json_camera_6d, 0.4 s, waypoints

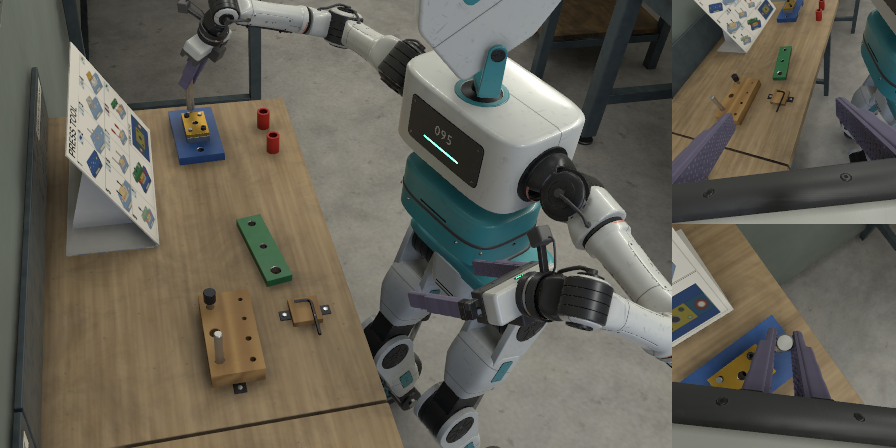R -367 -355 1981, -45 49 75, 48 -57 67, 19. L 177 92 1247, -56 -3 83, 79 -32 53, 128. Base. Camera 1220, 6 -73 -68
{"right": {"position": [-0.367, -0.355, 1.981], "rotation": [-0.753, -0.658, -0.017, 0.482, -0.569, 0.667], "gripper": 0.019}, "left": {"position": [0.177, 0.092, 1.247], "rotation": [-0.245, -0.948, -0.203, 0.789, -0.317, 0.526], "gripper": 0.128}, "base": [0.000, 0.000, 0.000]}

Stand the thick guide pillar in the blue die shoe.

{"right": {"position": [-0.367, -0.351, 1.983], "rotation": [-0.753, -0.658, -0.019, 0.480, -0.569, 0.667], "gripper": 0.000}, "left": {"position": [0.177, 0.092, 1.247], "rotation": [-0.245, -0.948, -0.203, 0.789, -0.316, 0.526], "gripper": 0.128}, "base": [0.000, 0.000, 0.000]}
